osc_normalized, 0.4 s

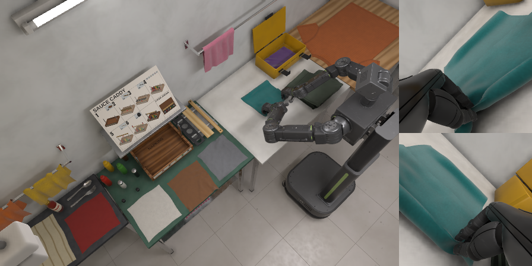R 541 -33 24, 7 0 -100, 100 -1 7, 1, tips 13 29 106, 19 42 106, 3 43 105, -11 38 102, -23 40 92. L 542 134 25, 7 1 -100, -100 0 -7, 2, tips 12 -30 105, 15 -43 106, 3 -46 105, -11 -38 102, -23 -40 92. Base. Camera -142 1083 1821, 43 -24 -87, -64 -76 -10

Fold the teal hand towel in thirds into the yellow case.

[0.059, 0.000, 0.207, 0.007, -0.019, 0.001, 1.00, 0.000, 0.000, 0.000, 0.000, 0.000, 0.000, 0.000, 0.000, 0.000, 0.000, 0.000, 0.000, 0.000, 0.000, 0.000, 0.056, 0.001, 0.201, 0.002, -0.034, 0.000, 1.00, 0.000, 0.000, 0.000, 0.000, 0.000, 0.000, 0.000, 0.000, 0.000, 0.000, 0.000, 0.000, 0.000, 0.000, 0.000, 0.000, 0.000, 0.000]
